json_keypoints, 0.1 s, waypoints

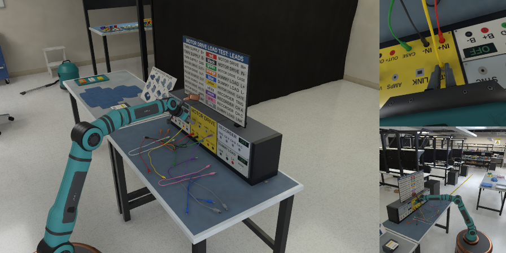R 1033 113 166, 70 -10 -71, 14 99 -1, 11. Camera -125 -1305 1070, 56 69 -46, 77 -64 -2
{"arm": {"points": [949.5, 125.6, 250.9, 1030.9, 97.7, 165.8, 1035.2, 128.6, 165.6]}}

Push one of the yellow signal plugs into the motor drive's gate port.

{"arm": {"points": [951.5, 127.5, 248.4, 1034.0, 95.4, 164.8, 1039.5, 136.3, 164.7]}}
